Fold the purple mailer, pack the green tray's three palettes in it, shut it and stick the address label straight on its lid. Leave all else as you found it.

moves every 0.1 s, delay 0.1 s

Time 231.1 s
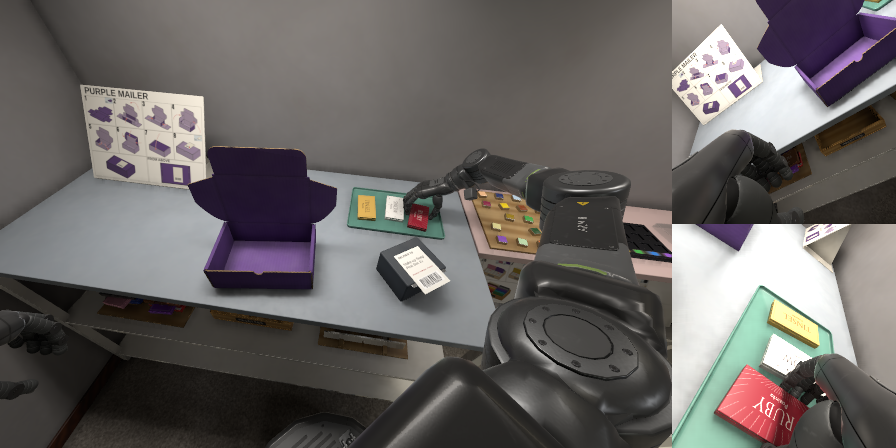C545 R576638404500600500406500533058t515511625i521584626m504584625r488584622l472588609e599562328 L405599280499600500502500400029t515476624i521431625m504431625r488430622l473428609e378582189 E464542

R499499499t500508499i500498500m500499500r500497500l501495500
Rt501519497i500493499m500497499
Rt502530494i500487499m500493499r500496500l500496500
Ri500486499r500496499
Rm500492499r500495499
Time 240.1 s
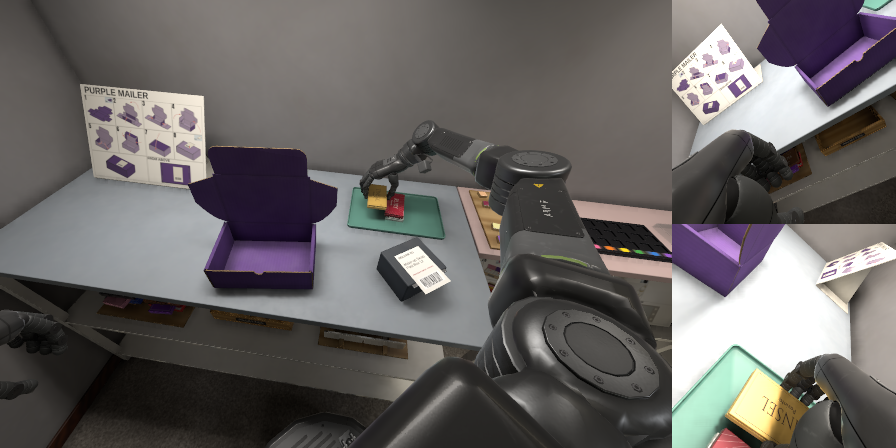C545 R545626411500600500401500515053t515516624i521583625m504584625r487584622l472581610e585561337 L405599280499600500502500400029t515476624i521431625m504431625r488430622l473428609e379582188 E464542

R536508499500505500500t501525494m501493499
R520512499500503500500
R507511499
R501507499t500519496i500489499m500495499r500498499e497500502
Rt500506499i500496500m500498500r500499500
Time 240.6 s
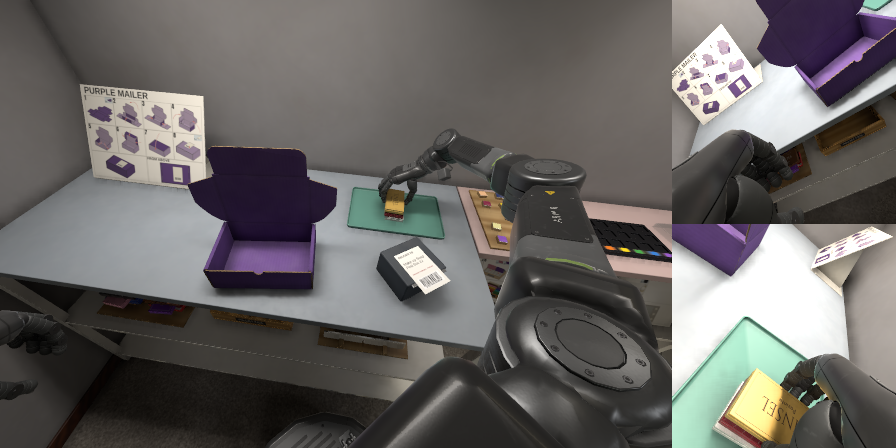C545 R555631410500600500402500520053t515516624i521583625m504584625r487584622l472581610e588562336 L405599280499600500502500400029t515476624i521431625m504431625r488430622l473428609e379582188 E464542

Rt500499500i500501500m500501500r500501500
R500499499t500499500m500502500l500502500
Rm500501500l500501500
Ri500501500m500501500r500501500l500502500
Rt500497500i500504500m500504500r500504500l500504500
Rt500492500i500506500m500505500r500505500l501502500
R500498499500501500500i500504500m500503500l501502500
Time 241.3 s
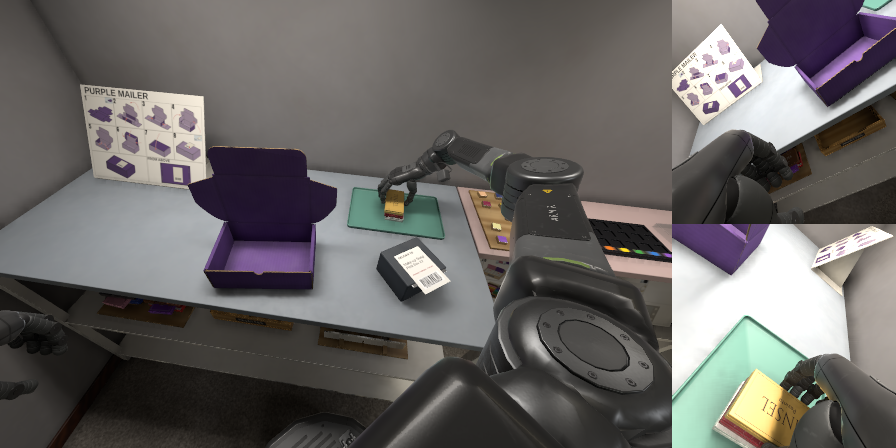C545 R555631411500600500402500520060t515512624i521587625m504587625r487587622l472585610e587562336 L405599280499600500502500400029t515476624i521431625m504431625r488430622l473428609e379582188 E464542

Rt500496500i500499500m500499500r500500499l500503500
Rt500497500i500499500m500500501r500500499l499505499
Rm500499500
Rr500501500l500502499
hold
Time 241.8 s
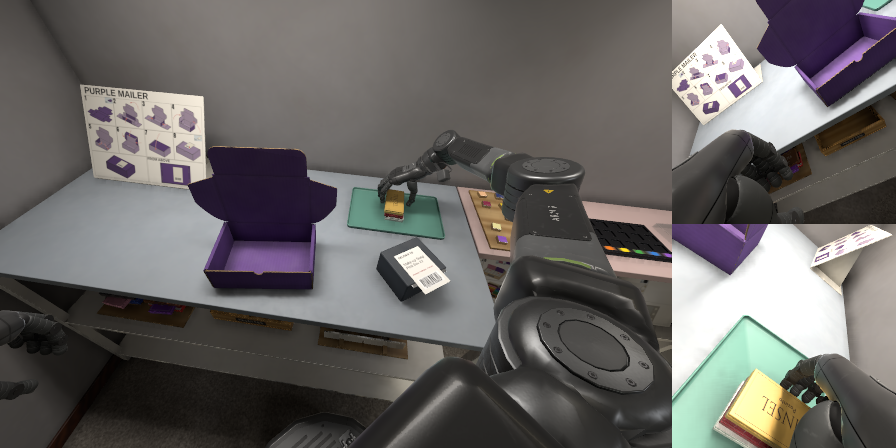C545 R556631411500600500402500521069t515505624i521589625m504588625r487589621l473587610e588562336 L405599280499600500502500400029t515476624i521431625m504431625r488430622l473428609e379582188 E464542

hold
Rt500497500i500503500m500503500r500503501l499506498
hold
Ri500502500m500503500r500502500
hold
Rt500497500i500503500m500503500r500503500l500505498
Rm500503500
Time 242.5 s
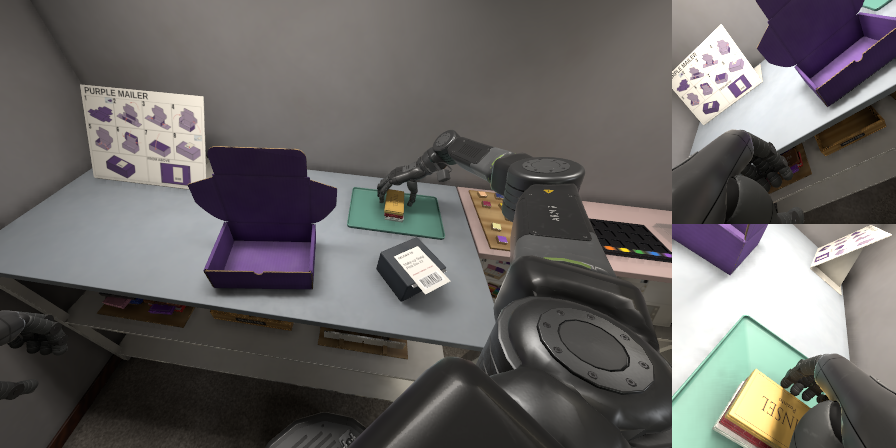C545 R556631411500600500402500521074t515502624i521591625m504591625r487592621l473591608e588562336 L405599280499600500502500400029t515476624i521431625m504431625r488430622l473428609e379582188 E464542

R500499499
hold
R500501499t500498500i500501500m500502500r500501500l499502499
R500505499
R500511499
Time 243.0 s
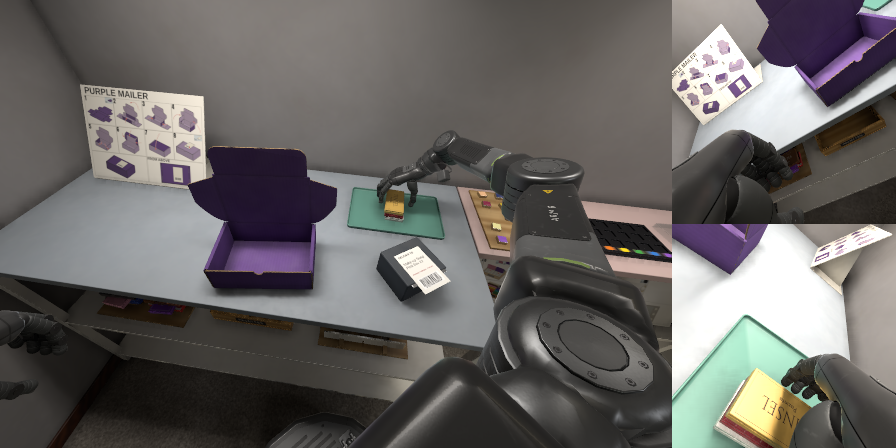C545 R556632411500600500402500521082t515498624i521595625m504595625r487595622l473595607e587562336 L405599280499600500502500400029t515476624i521431625m504431625r488430622l473428609e379582188 E464542

R500517499
R499515499
R499508499
R500501499
hold
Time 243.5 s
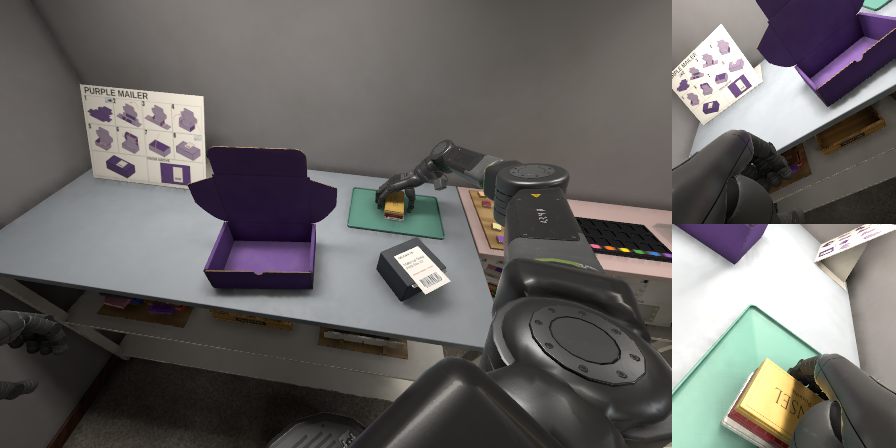C545 R556638411500600500402500521083t515498624i521595625m504596625r487596622l473594607e585565337 L405599280499600500502500400029t515476624i521431625m504431625r488430622l473428609e379582188 E464542

Rt500503500i500499500m500499500r500498500l499500500
Rt500510501i500495501m500497500
Rt500517501i499492501m500495500l500501500
Rt501519500i499490500m500494500l500501500
Rt501519499i500490500m500493500r500497500l500498501
Rt500507499i500496499m500496500r500492500l500499500
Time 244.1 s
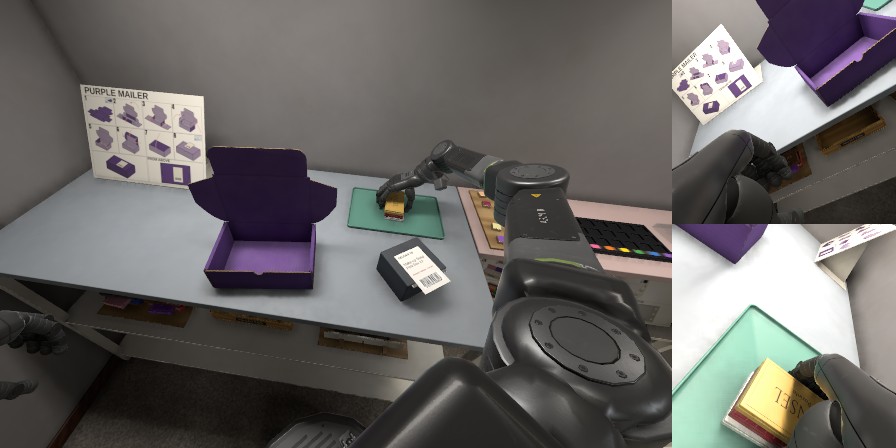C545 R556638411500600500402500521060t515513625i520586626m504590625r487594622l472594607e585565337 L405599280499600500502500400029t515476624i521431625m504431625r488430622l473428609e379582188 E464542

Rt500503499i500495499m500494500r500490500l500499500
Rt499494500i500499500m500498500r500489500l500499500
Rt500498500r500498500l500501500
Rt500502500i500501500m500502500r500506500
Rt499500500i500500499m500499500r500500499l499502499
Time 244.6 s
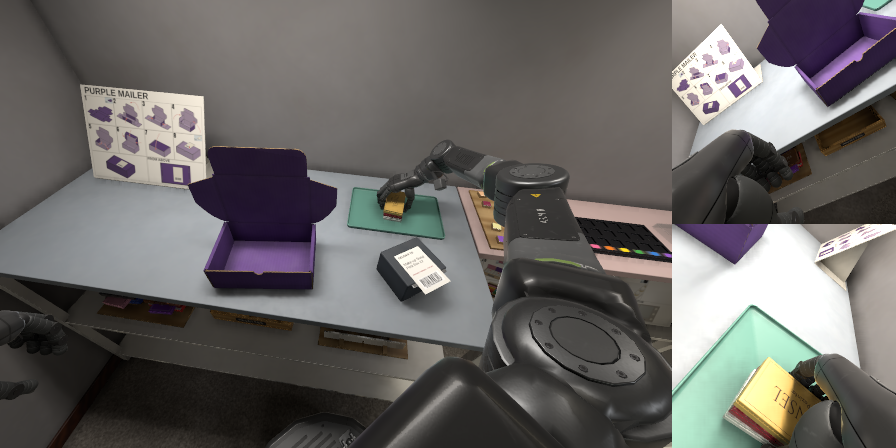C545 R556638410500600500402500520058t515512625i521585626m504585625r487583622l473588609e585565337 L405599280499600500502500400029t515476624i521431625m504431625r488430622l473428609e379582188 E464542

Rt500506500i500496500m500498500r500499500
Rt500511499i500493500m500496500r501499500
Rt501514498i500492500m500496500r500498500
Rt501521496i500489499m500494499r500497500l499502499
Rt502524495i500486499m500493499
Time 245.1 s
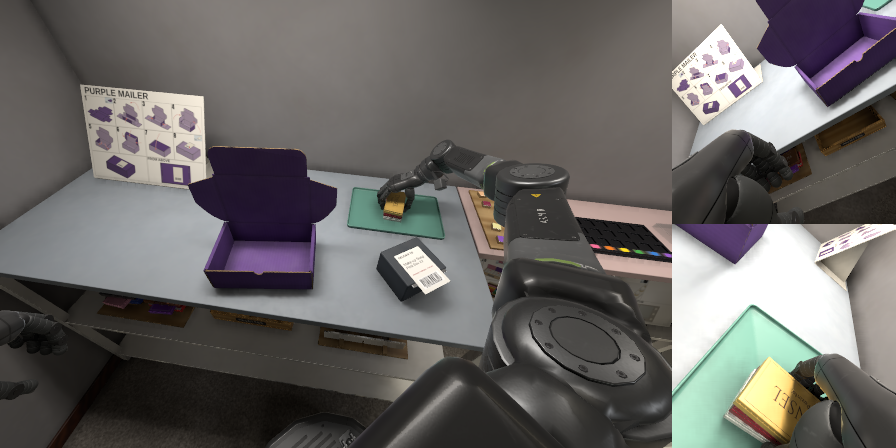C545 R556638410500600500402500521054t515515624i521584625m504584625r488585622l473587610e585565337 L405599280499600500502500400029t515476624i521431625m504431625r488430622l473428609e379582188 E464542

Rt502526494i500484498m500492498r500496500
Rt502529493i500481498m500489499
hold
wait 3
R500495499t501528493i499483498m500491498
R499489499t501527494i499484498
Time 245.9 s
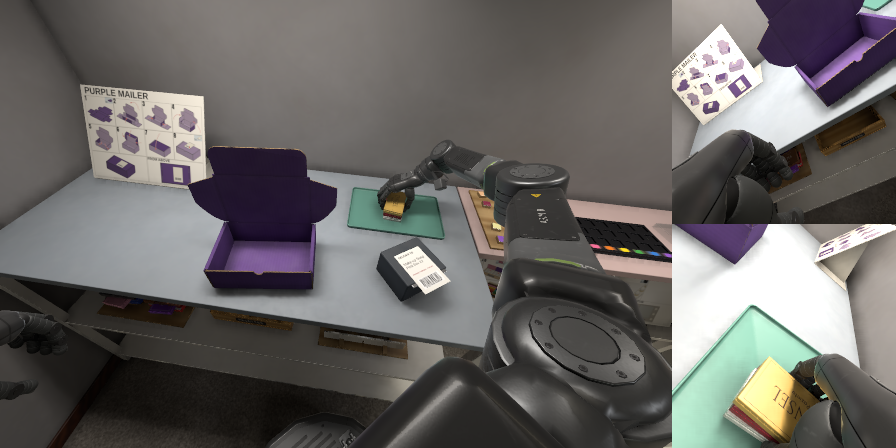C545 R556638410500600500402500520052t516516624i521583625m504583625r487583622l473586610e585565337 L405599280499600500502500400029t515476624i521431625m504431625r488430622l473428609e379582188 E464542

R498478497
R497468495t501526494
R495458490t500525494m501492498
R493453485i500485499m501492499
R489455477500501500500t500524495
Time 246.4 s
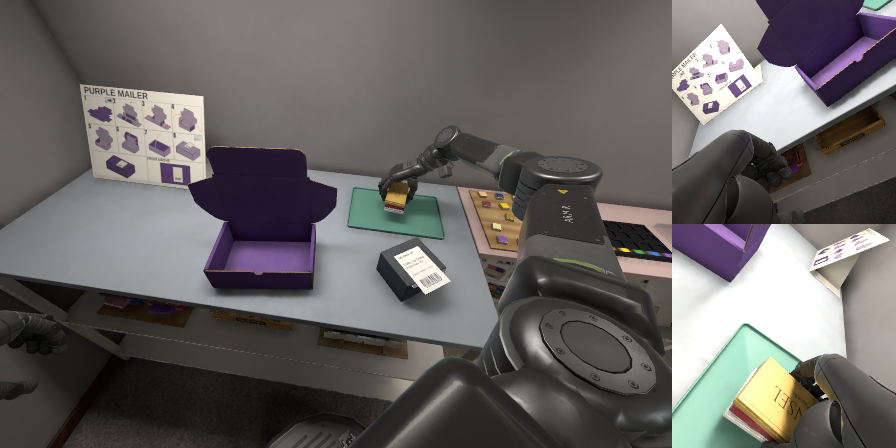C545 R554623407500600500402500521052t515516624i521583625m504583625r487583622l473586610e593558332 L405599280499600500502500400029t515476624i521431625m504431625r488430622l473428609e379582188 E464542

R485462469500502500500m500492499
R479473458500504500500t501525495i500485498
R475482449500506500500
R472489444500507501500
R470491442499507501500
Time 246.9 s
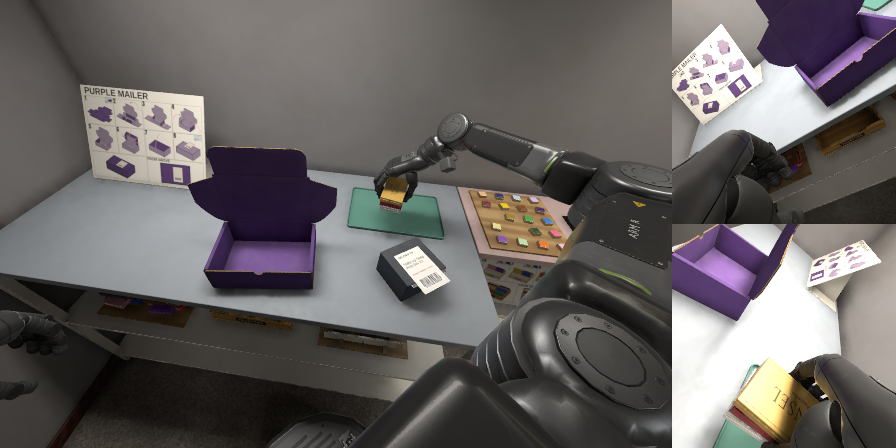C545 R544611387501600501404500528052t515515625i521582625m504583625r487583622l473586610e609555318 L405599280499600500502500400029t515476624i521431625m504431625r488430622l473428609e378582188 E464542

R466493443499508501500
R462495446499509500500
R457497449499511500500
R453498453499513500500
R449499458500515501500
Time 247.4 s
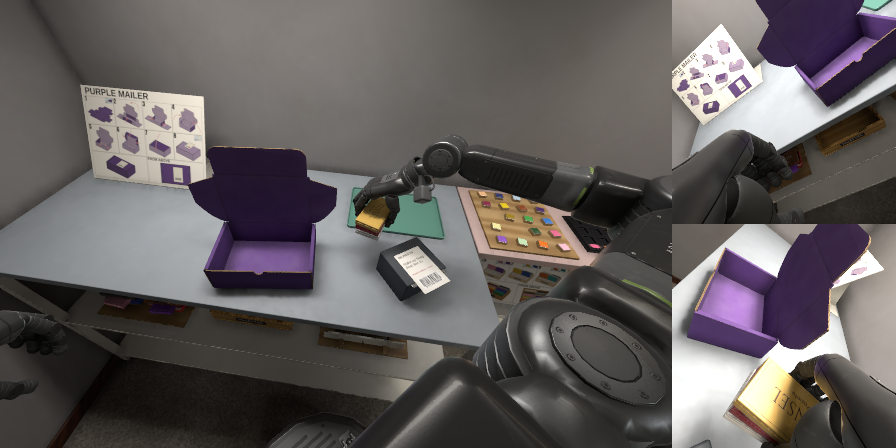C545 R525609362501600500410501544052t515515625i521582625m504583625r487583622l473586610e613554312 L405599280499600500502500400029t515476624i521431625m504431625r488430622l473428609e378582189 E464542

R447500463500517501500
R444501473499520500500e465503542
R440501483499524500500e446500553
R437501493500528500500
R436502497500530501500
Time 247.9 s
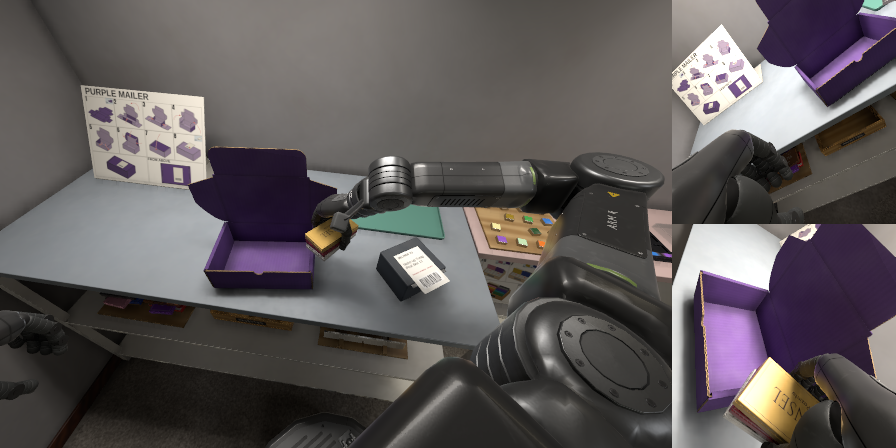C545 R498610350501600499431501573052t515515625i521582625m504583625r487583622l473586610e593554333 L405599280499600500502500400029t515476624i521431625m504431625r488430622l473428609e378582189 E464542

R437502502500531501500
R439503504500531501500
R443503507501530500500
R450503508501527500500
R462501507500521500500
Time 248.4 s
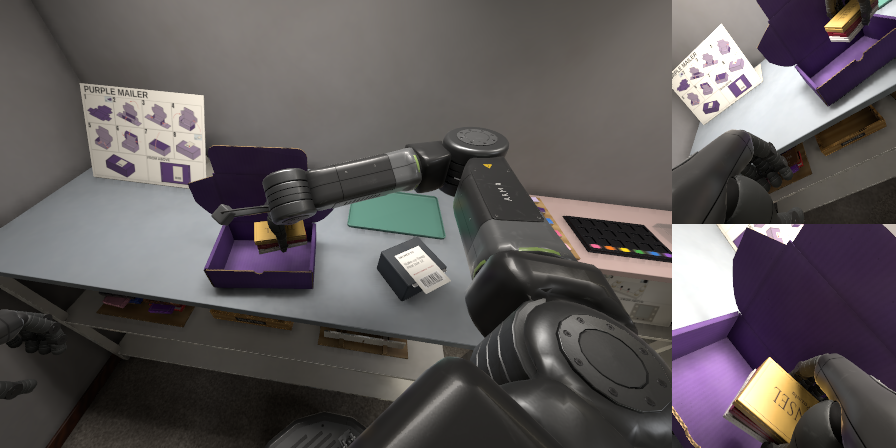C545 R472612352500600500471500596052t515515625i521582625m504583625r487583622l473587610e560556347 L405599280499600500502500400029t515476624i521431625m504431625r488430622l473428609e379581189 E464542

R474500504500514500500
R488499501500507500500
R497499500
hold
R501499500501500501500
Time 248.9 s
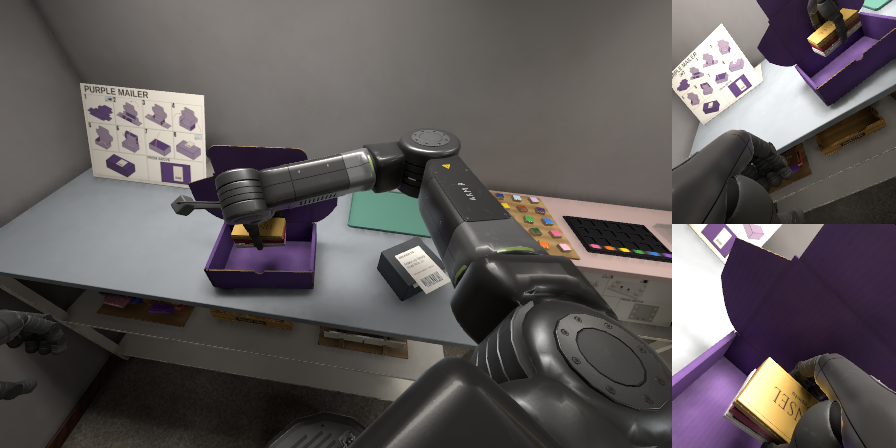C545 R462612354500600499488501599052t515515625i521582625m504583625r487583622l473587610e542558348 L406599280499600500502500400029t515476624i521431625m504431625r488430622l473428609e379581188 E464542

hold
hold
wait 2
R502498500
hold
R502498500
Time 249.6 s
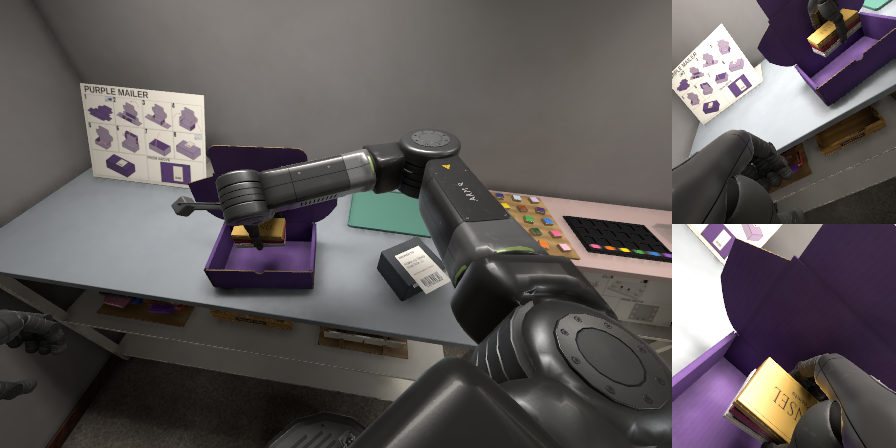C545 R462613354500600500488500599052t515515625i521582625m504583625r487583622l473587610e543558348 L405599280500600500502500400029t515476624i521431625m504431625r488430622l473428609e379581188 E464542

R502498500
hold
hold
Ri499485498r501497500
R501502500500501499500 L500499503
R500509500e498502500 L498500509500502500500
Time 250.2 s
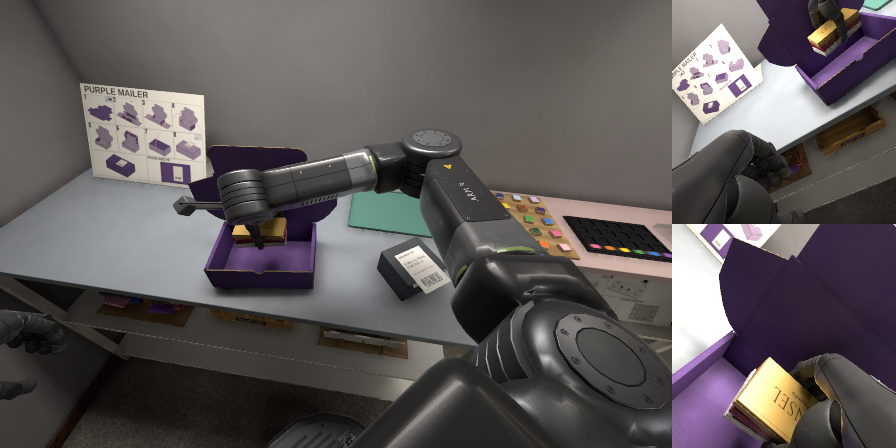C545 R463612354499600500488500599052t515515625i521582625m504583625r488583622l473588610e543558348 L405599280500600500502500400029t515476624i521431625m504431625r488430622l473428609e379582189 E464542

R500520500e497507499 L495502519500504499500
R500531500e496514498 L491503531500506499500
R501538499500501500500e497519498 L489504540500507499500
R501541499e497520498 L487504545500507499500
R501535500e498517498 L487505546500508499500
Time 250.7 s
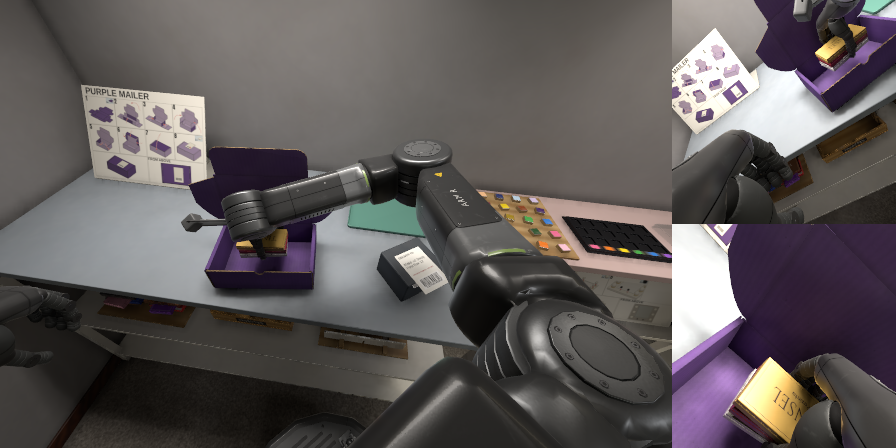C545 R462627354501600500489500599052t515515625i520582625m504583625r488583622l473588610e541565347 L401601293501600499493499400029t515476624i521431625m504431625r488430622l473428609e380586203 E464542

R501528499e498514498 L486504546500508499500
R501518499 L486504546501508499500
R501511499 L486504546501508499500
R501505499t500513498i500493499m500496499r500499500l500501500 L486505546501508499500
Rt500501500i500499500m500499500r500499500l500500501 L487505544500508499500
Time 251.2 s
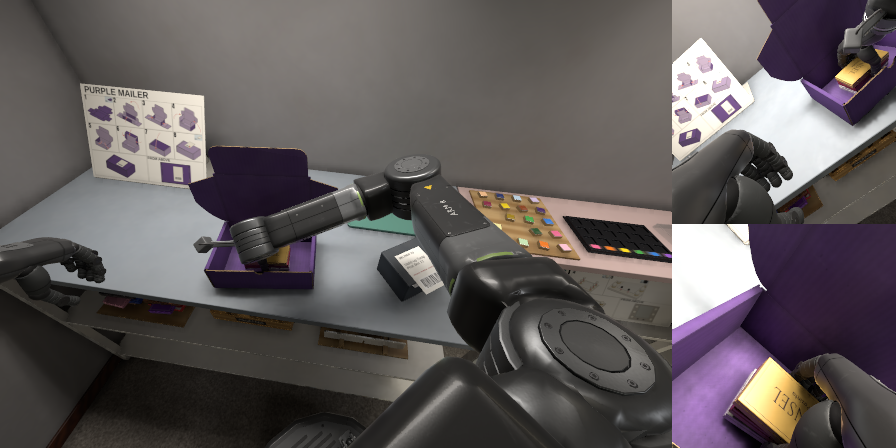C545 R462638354501600500490500599052t515515625i520582625m504583625r488583622l473588610e540570346 L394604316504600498479499402029t515476624i521431625m504431625r488430622l473428609e384585225 E464542

Rt500499500i500501500m500501500r500501500l500501500 L489504537500506500500
Rt500498500i500501500m500502500r500502500l500501500 L492502527501504500500
Ri500501500l500502499 L495500515501503500500
Rt500499500i500502500m500502500r500502500l500502499 L498499506
R500500499t500492500i500506500m500507500r500505500l500506498
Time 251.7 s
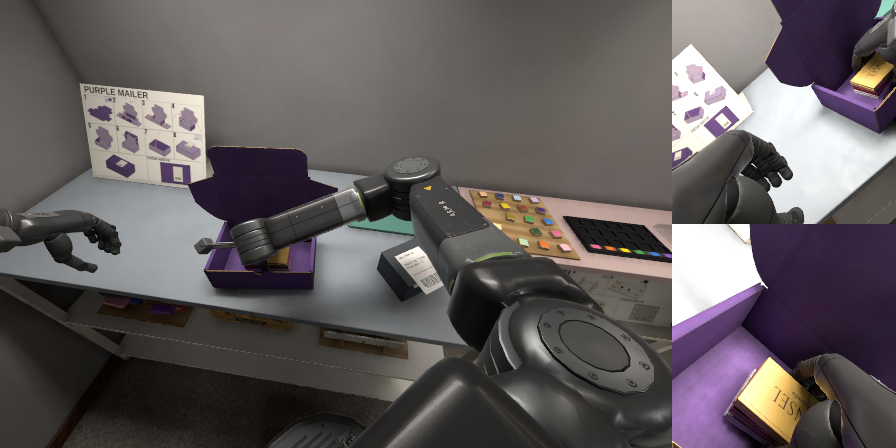C546 R462638354500600500490500599057t515512625i521584625m504584625r488584622l473588609e540570346 L390606330505600498471500404029t515476624i521431625m504431625r488430622l473428609e387583236 E464542

Rt500491500m500507500r500504500
Ri500503500m500507500r500502500l499506498
Rt500495499i500498500m500505500l499501500
Rt500498500i501500500m500507500r500502500l500501500
Rt499500500l500499500
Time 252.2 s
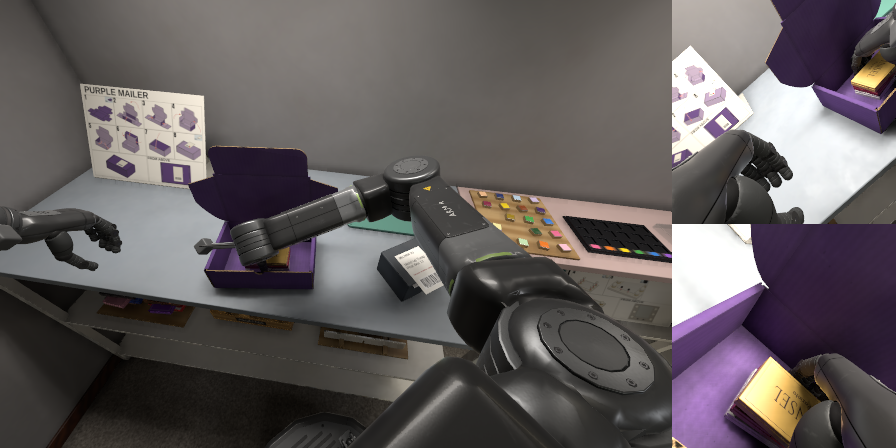C545 R462638354500600500490500599071t515503624i521589625m504591625r488588622l472593608e540570346 L390606331505600498471500404029t515476624i521431625m504431625r488430622l473428609e387582237 E464542

R501495500t500503500i500499500m500500501r500499500l500496501
R501489500t500511500i500495500m500495500
R500477500t501518499i499490500m500492500r500495500l499497500
R500465499t501526497i500486499m500490499
R501456499500499501500t500499500i500499500m500498500r500499500l499503499e504477503
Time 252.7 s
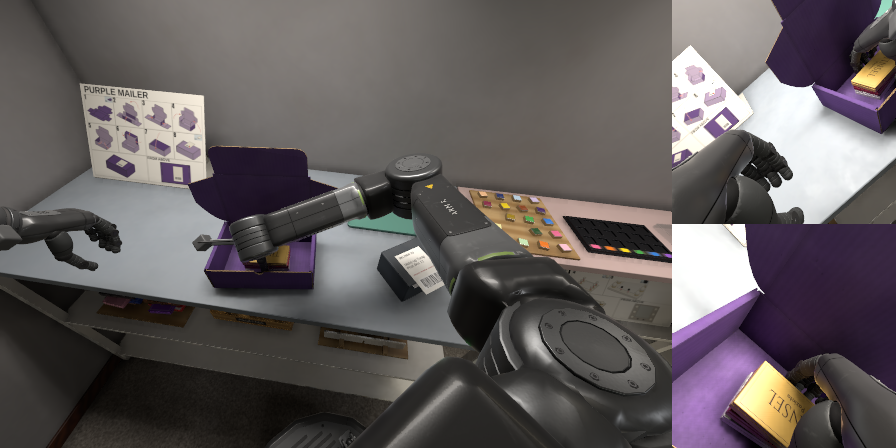C546 R462633354500600500490500599057t515514624i521584625m504589625r488586622l473585610e541567346 L390606330505600498471500404029t515476624i521431625m504431625r488430622l473428609e387582236 E464542

R500452499501498501500m500496500r500497500l499502499
R499451498502494501500t500503500i500497500m500499500r500494500l499499499
R497452496504489501500t501519498i500492500m500495500l500497499
R496452496506486502500t502529494i499486499m500493499
R496453495508484502500t502529492i499484498m500491499r500497500l500498498e510476500
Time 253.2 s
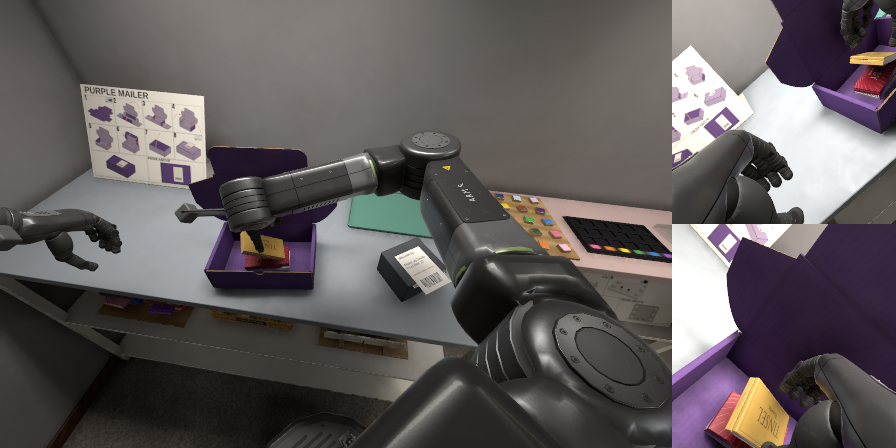C545 R461610353498600504480496598043t515523624i521579625m504583625r488580622l473581611e545556348 L390606331505600498471500404029t515476624i521431625m504431625r488430622l473428609e387583237 E464542

R496454495508483502500t499491501i500499500m500499500l499505499e513477500
R496454495508482502500t498481505i501503501m500497501r500496499l499500499e514478499
R496460496506485502500m500497501l500496500e513484499
R497469497505489502500l500496500e511487499
R498481498503493502500m500498500r500499500l500497500
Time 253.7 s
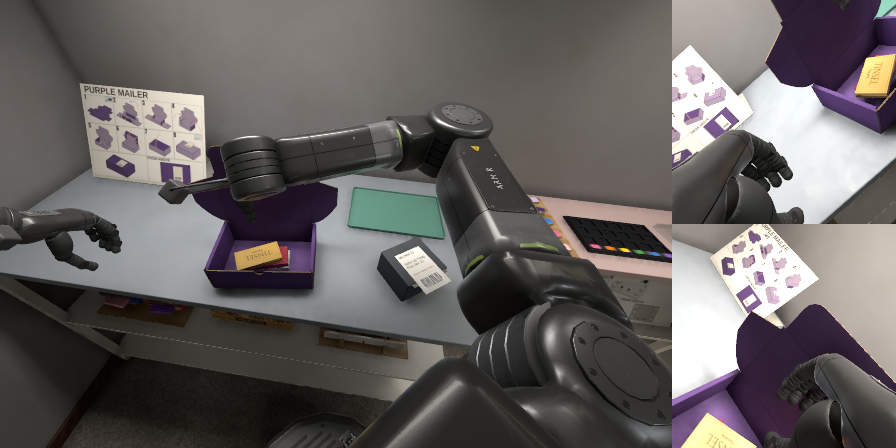C545 R459589352492599515455483587039t515521624i521574625m504575625r488576621l473579609e550546347 L390606331505600498471500404029t515476624i521431625m504431625r488430622l473428609e387582237 E464542

hold
hold
Rl500499500
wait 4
R500499498 L501498499
hold
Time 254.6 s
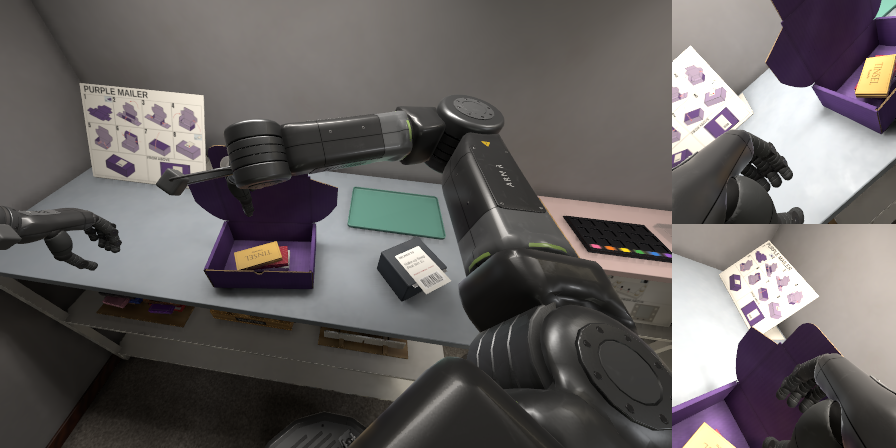C546 R458585351490598516451481585040t514519625i521574625m504574625r488575621l473577609e551545347 L390606330505600498471500404029t515476624i521431625m504431625r488430622l473428609e387582237 E464542

hold
hold
L501499499 E502500
E518499
E547497
E578494
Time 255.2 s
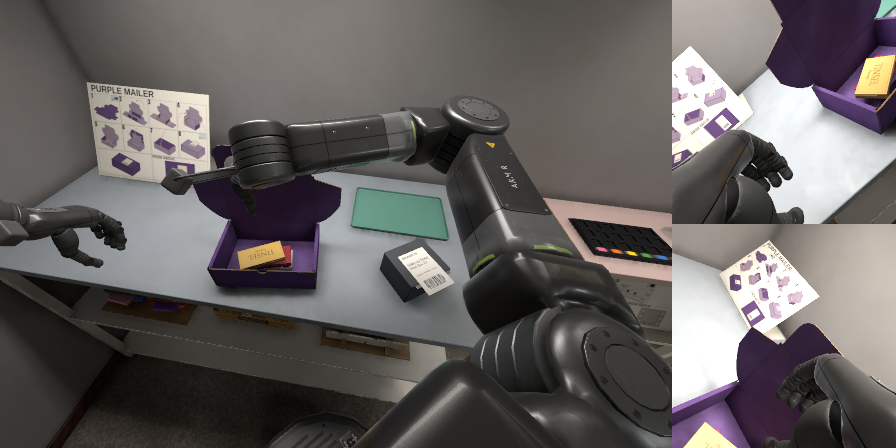C545 R466585354491598517456481588040t514519625i521574625m504574625r488575621l473577609e558545344 L396605337505600498465500406029t515476624i521431625m504431625r488430622l473428609e388582243 E468542

E596493
E592493
E567495
hold
hold
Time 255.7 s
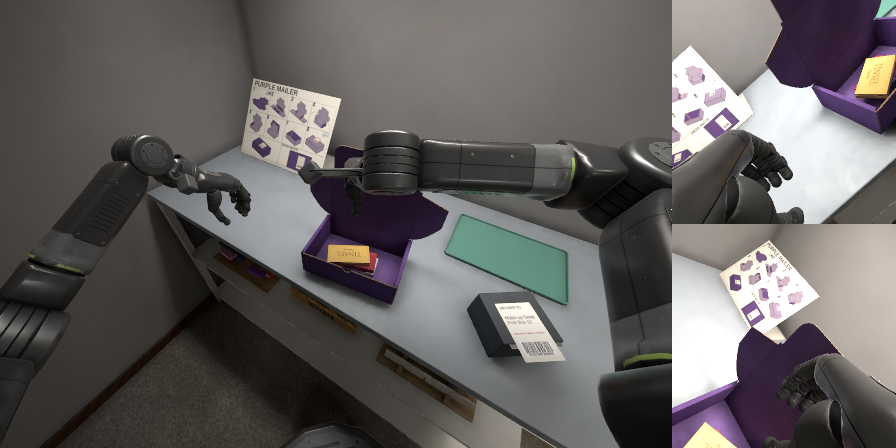C544 R516586357499598519495481598040t514519625i521574625m504574625r488575621l473577609e597545312 L446606370504600496431500428029t515476624i521431625m504431625r488430622l473428609e401583287 E491540

hold
hold
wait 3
B499503496
B497509485
B495517470
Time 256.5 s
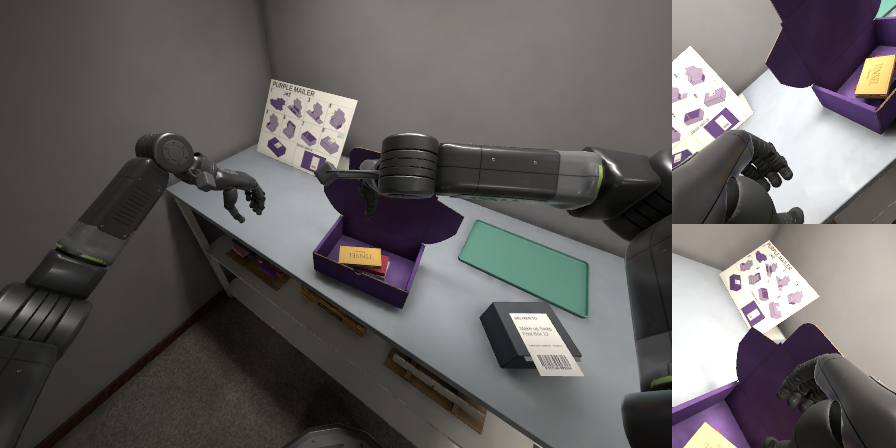C544 R519586357499598519496481598040t514519625i521574625m504574625r488575621l473577609e598545310 L449606370504600496429500429029t515476624i521431625m504431625r488430622l473428609e402583289 E492540

B493524456
B491531445
B489537435
B488541428
B488544423
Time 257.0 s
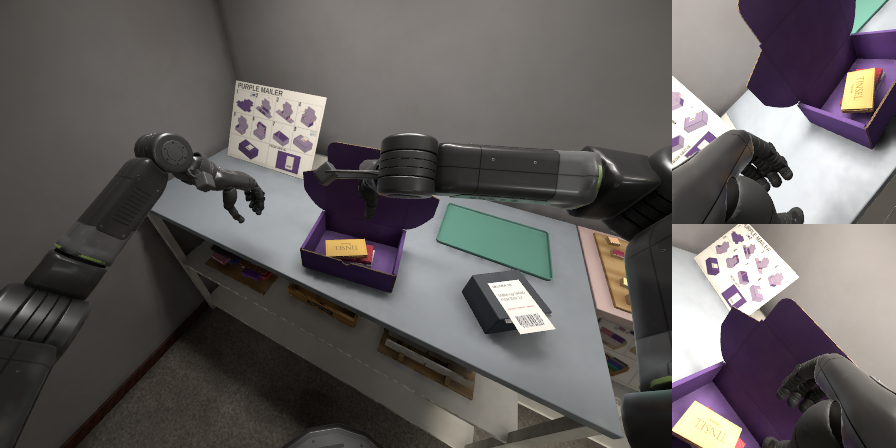C544 R518586357499598519496481598040t514519625i521574625m504574625r488575621l473577609e598545306 L449606370504600496429500429029t515476624i521431625m504431625r488430622l473428609e401583290 E492540

B489544423
B489544423
B489540428
B490536436
B491531446
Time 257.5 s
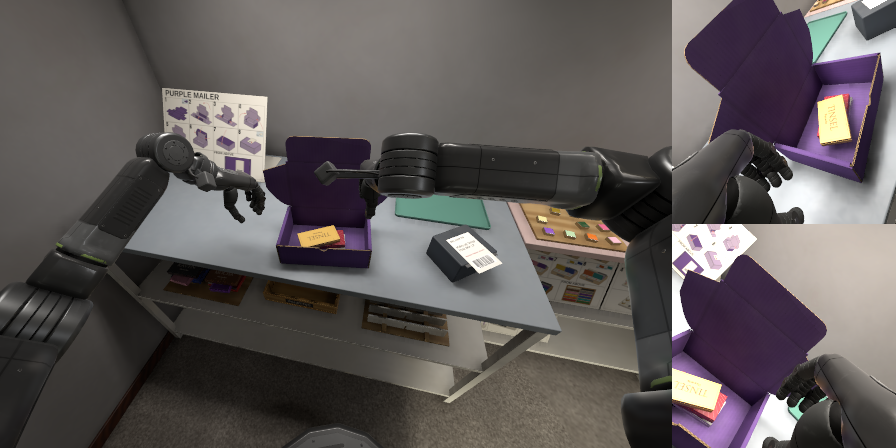C544 R519586357499598519496481598040t514519625i521574625m504574625r488575621l473577609e599545307 L449606371504600496429500429029t515476624i521431625m504431625r488430622l473428609e403583291 E492540

B493524458
B495516471
B498508485
hold
hold
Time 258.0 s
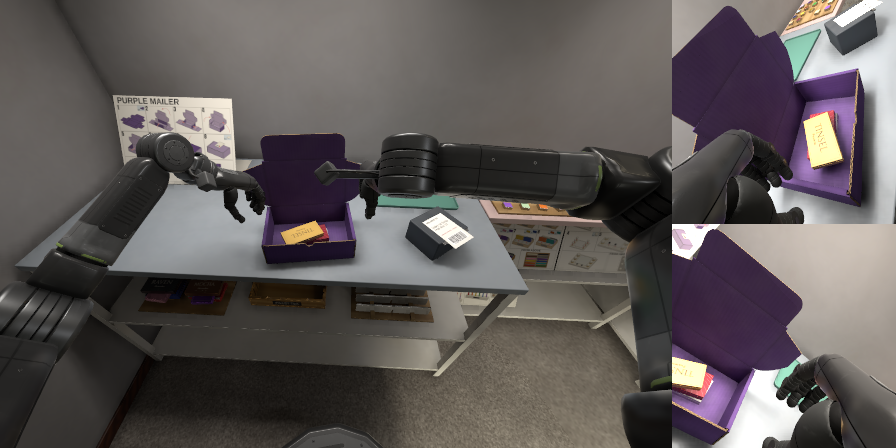C544 R519586357499598519496481598040t514519625i521574625m504574625r488575621l473577609e600545310 L449606371504600496429500429029t515476624i521431625m504431625r488430622l473428609e403583290 E492540

hold
hold
hold
hold
hold
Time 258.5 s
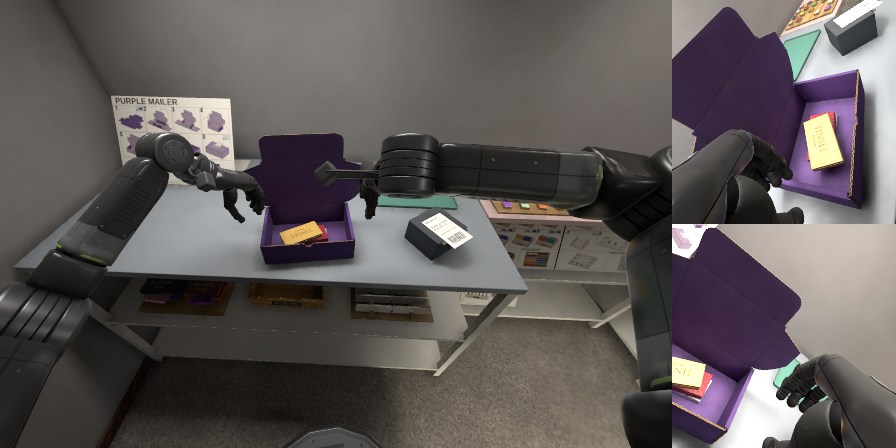C544 R519586357499598519496481598040t514519625i521574625m504574625r488575621l473577609e599545310 L449606370504600496429500429029t515476624i521431625m504431625r488430622l473428609e402583289 E492540

hold
hold
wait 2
Re499516502
Re497530504
Re496536504
